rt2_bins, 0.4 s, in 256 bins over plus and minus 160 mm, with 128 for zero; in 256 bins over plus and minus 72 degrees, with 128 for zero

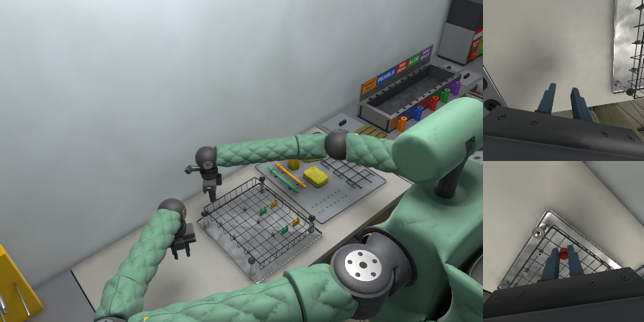R 860 150 931, 0 0 -100, 78 -63 0, 17. L 651 414 997, 0 0 -100, -41 -91 -1, 30. Base. Camera -216 740 2171, 62 -43 -66, -61 -79 -6

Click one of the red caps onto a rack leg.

0 119 171 119 128 129 119 255 128 128 128 128 128 128 186 128 128 128
